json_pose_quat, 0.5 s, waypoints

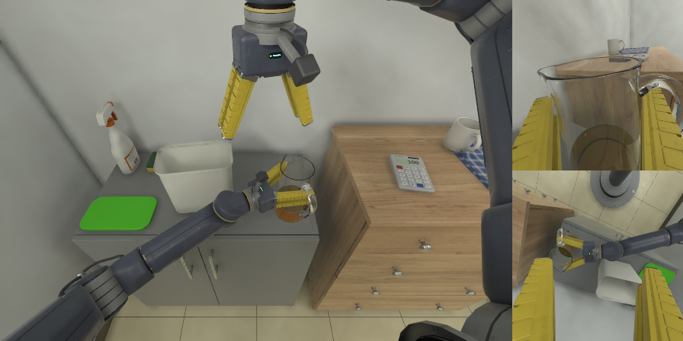R 429 -123 1249, 0 0 -100, -5 100 0, 110. L 542 -270 950, 21 -98 2, -98 -21 -1, 110. Camera 99 -20 1487, 68 -18 -71, -25 -97 0
{"right": {"position": [0.429, -0.123, 1.249], "rotation": [0.000, 0.025, -1.000, -0.001], "gripper": 0.110}, "left": {"position": [0.542, -0.270, 0.950], "rotation": [0.448, 0.542, -0.443, 0.557], "gripper": 0.110}}

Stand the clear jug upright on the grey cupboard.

{"left": {"position": [0.543, -0.271, 0.948], "rotation": [0.442, 0.552, -0.443, 0.550], "gripper": 0.070}}
